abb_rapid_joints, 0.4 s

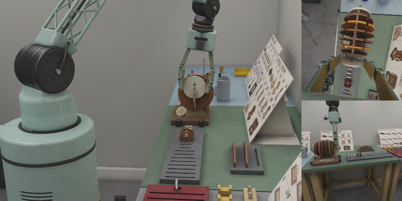R joints 39 40 104 9 42 -45, 622 -433 161, 0 14 -99, -2 -99 -14, 97. Torso joints 230. Base. Camera -1321 -517 700, 95 13 -29, 13 -99 -3
MoveAbsJ [38.9,39.9,104.2,9.1,41.6,-44.9], vmax, fine, tool0;
g_MoveTo 97.4;
Set_torso [229.7];
Set_base [0.0,0.0,0.0];

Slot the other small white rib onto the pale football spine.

MoveAbsJ [38.9,43.0,105.3,10.1,37.0,-46.1], vmax, fine, tool0;
g_MoveTo 88.2;
